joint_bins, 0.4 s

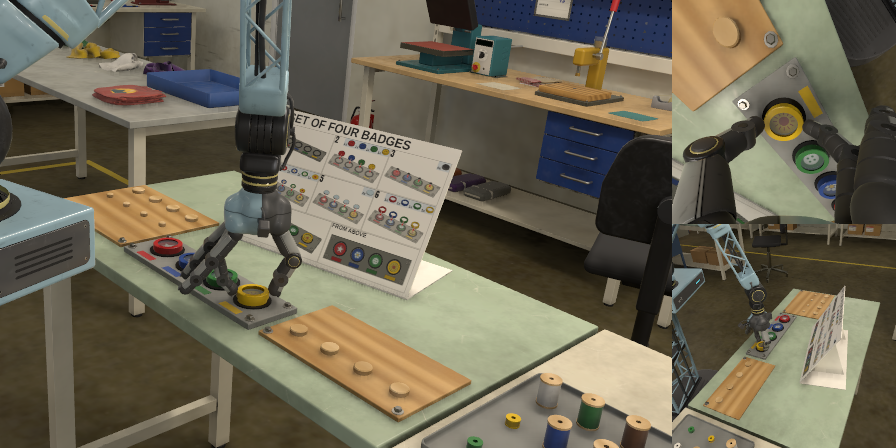R joints 30 42 22 125 -44 21 -98, 562 -97 37, 0 0 -100, -61 79 0, 52, tips 0 -39 176, 30 115 165, 0 36 178, -30 114 166. Torso joints 606. Camera -483 -787 615, 83 43 -34, 49 -87 9

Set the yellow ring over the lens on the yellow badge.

126 130 126 127 126 126 130 61 128 128 128 128 128 128 128 128 128 128 128 128 128
